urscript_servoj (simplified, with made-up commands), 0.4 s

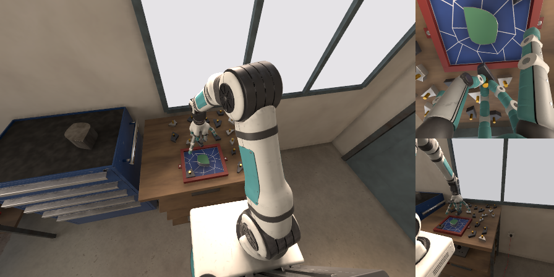R joints -15 30 107 0 43 -19, 562 133 99, 1 0 -100, 83 55 1, 6, tips 0 -10 146, 100 -32 140, 7 10 147, -7 9 147, -90 -30 145. Torso joints 725. Base. Camera 17 176 804, 61 -10 -79, -16 -99 0
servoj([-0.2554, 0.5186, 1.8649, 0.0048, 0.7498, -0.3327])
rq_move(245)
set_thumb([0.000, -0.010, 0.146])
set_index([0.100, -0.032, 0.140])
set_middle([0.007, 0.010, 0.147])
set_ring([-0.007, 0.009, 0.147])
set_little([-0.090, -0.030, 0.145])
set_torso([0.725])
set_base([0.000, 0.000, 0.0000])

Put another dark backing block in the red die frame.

servoj([-0.2100, 0.2872, 2.2351, -0.0022, 0.6204, -1.0309])
rq_move(255)
set_thumb([0.000, 0.005, 0.137])
set_index([0.101, -0.033, 0.140])
set_middle([-0.001, -0.002, 0.138])
set_ring([0.002, -0.002, 0.138])
